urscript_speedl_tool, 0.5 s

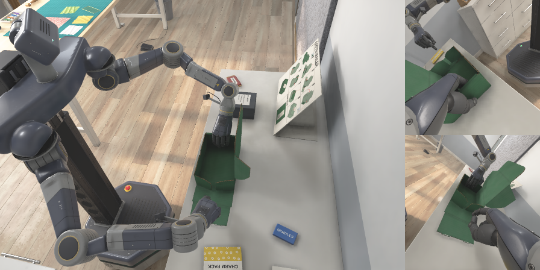R -64 888 420, 5 99 13, 39 -15 91, 0, tips 33 78 95, 29 110 121, 5 40 64, -10 38 59, -22 38 55. L -2 949 817, 1 100 4, 39 -4 92, 4, tips 15 -47 123, 21 -67 125, 4 -65 125, -13 -62 121, -28 -65 110. Base. Camera 973, -6 74 67, 100 8 0

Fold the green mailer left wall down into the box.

speedl(in_tool([0.000, 0.000, 0.000, 0.00, 0.00, 0.00]), a=5) # right
rq_move(82) # right
set_thumb([-0.033, -0.165, 0.051]) # right
set_index([-0.025, -0.007, 0.005]) # right
set_middle([0.002, 0.005, 0.020]) # right
set_ring([0.000, 0.005, 0.011]) # right
set_little([0.002, 0.003, 0.007]) # right
speedl(in_tool([0.000, 0.000, 0.000, 0.00, 0.00, 0.00]), a=5) # left
rq_move(255) # left
set_thumb([0.000, 0.000, 0.000]) # left
set_index([0.000, 0.000, 0.000]) # left
set_middle([0.000, 0.000, 0.000]) # left
set_ring([0.000, 0.000, 0.000]) # left
set_little([0.000, 0.000, 0.000]) # left
set_base([0.000, 0.000, 0.000])
